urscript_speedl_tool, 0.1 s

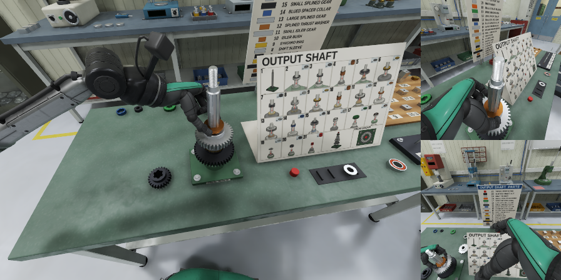R 300 -30 279, -61 79 7, 11 0 99, 96, tips 15 -12 123, 21 106 124, 4 106 125, -13 107 122, -28 104 102. L -1 257 282, 56 79 -24, -37 -1 -93, 28, tips 15 -17 124, 15 -74 125, 6 -45 62, -10 -43 56, -22 -42 50. Base. Camera 430, -2 75 66, 100 3 0

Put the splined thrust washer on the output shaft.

speedl(in_tool([0.000, 0.000, 0.000, 0.00, 0.00, 0.00]), a=5) # right
rq_move(0) # right
set_thumb([0.000, 0.000, 0.000]) # right
set_index([0.000, 0.000, 0.000]) # right
set_middle([0.000, 0.000, 0.000]) # right
set_ring([0.000, 0.000, 0.000]) # right
set_little([0.000, 0.000, 0.000]) # right
speedl(in_tool([-0.017, 0.001, 0.015, 0.00, 0.00, 0.00]), a=5) # left
rq_move(223) # left
set_thumb([0.000, 0.000, 0.000]) # left
set_index([0.000, 0.000, 0.000]) # left
set_middle([0.000, 0.000, 0.000]) # left
set_ring([0.000, 0.000, 0.000]) # left
set_little([0.000, 0.000, 0.000]) # left
set_base([0.000, 0.000, 0.00])
